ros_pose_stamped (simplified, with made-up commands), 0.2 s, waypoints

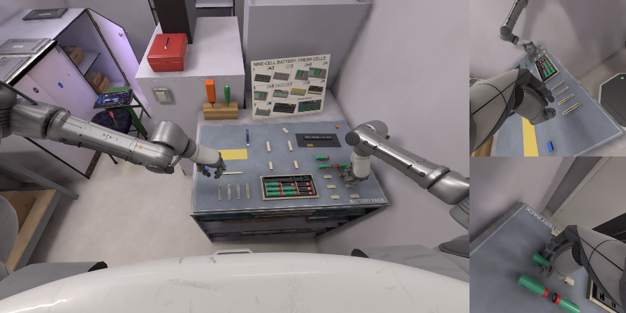R 472 -526 39, 25 0 -97, -97 0 -25, 16, tips 16 34 135, 25 67 136, 7 67 135, -11 44 71. L 444 67 147, 0 0 -100, 2 100 0, 12, tips 16 -36 134, 25 -65 135, 6 -65 135, -11 -44 71. Base. Camera 126 -5 751, 55 -2 -84, -4 -100 0
right_pose: {position: {x: 0.4720, y: -0.5261, z: 0.0388}, orientation: {x: -0.703, y: 0.700, z: -0.091, w: 0.089}}
right_gripper: {position: 0.0163}
right_thumb: {thumb_x: 0.0158, thumb_y: 0.0344, thumb_z: 0.1348}
right_index: {index_x: 0.0252, index_y: 0.0670, index_z: 0.1357}
right_middle: {middle_x: 0.0071, middle_y: 0.0669, middle_z: 0.1353}
right_ring: {ring_x: -0.0107, ring_y: 0.0435, ring_z: 0.0710}
left_pose: {position: {x: 0.4444, y: 0.0668, z: 0.1470}, orientation: {x: -0.008, y: -1.000, z: 0.000, w: 0.001}}
left_gripper: {position: 0.0122}
left_thumb: {thumb_x: 0.0162, thumb_y: -0.0365, thumb_z: 0.1340}
left_index: {index_x: 0.0254, index_y: -0.0648, index_z: 0.1354}
left_middle: {middle_x: 0.0065, middle_y: -0.0650, middle_z: 0.1348}
left_ring: {ring_x: -0.0107, ring_y: -0.0436, ring_z: 0.0712}
base: {forward: 0.0000, left: 0.0000, turn_left: 0.000}

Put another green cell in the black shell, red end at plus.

right_pose: {position: {x: 0.4714, y: -0.5260, z: 0.0395}, orientation: {x: -0.701, y: 0.702, z: -0.088, w: 0.089}}
right_gripper: {position: 0.0002}
right_thumb: {thumb_x: 0.0168, thumb_y: 0.0445, thumb_z: 0.1321}
right_index: {index_x: 0.0255, index_y: 0.0625, index_z: 0.1342}
right_middle: {middle_x: 0.0062, middle_y: 0.0623, middle_z: 0.1337}
right_ring: {ring_x: -0.0107, ring_y: 0.0435, ring_z: 0.0703}
left_pose: {position: {x: 0.4443, y: 0.0669, z: 0.1470}, orientation: {x: -0.008, y: -1.000, z: 0.000, w: 0.001}}
left_thumb: {thumb_x: 0.0161, thumb_y: -0.0371, thumb_z: 0.1334}
left_index: {index_x: 0.0253, index_y: -0.0643, index_z: 0.1353}
left_ring: {ring_x: -0.0106, ring_y: -0.0435, ring_z: 0.0704}
base: {forward: 0.0001, left: 0.0008, turn_left: 0.000}
